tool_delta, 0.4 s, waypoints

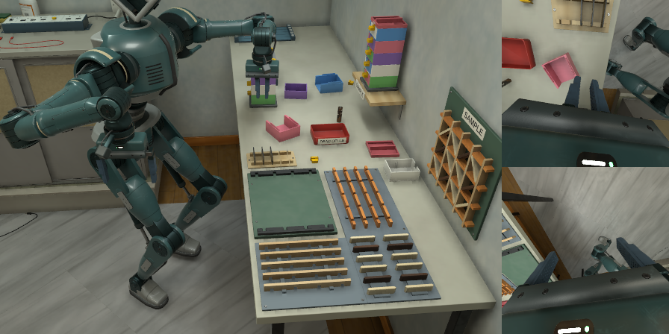R -312 714 945, 1 100 0, -100 1 1, 110. L 32 769 1492, 0 100 -1, -100 1 9, 19. Base. Camera 960, -1 59 81, 100 1 0

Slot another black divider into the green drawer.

R499500500 L499500500 B499475453
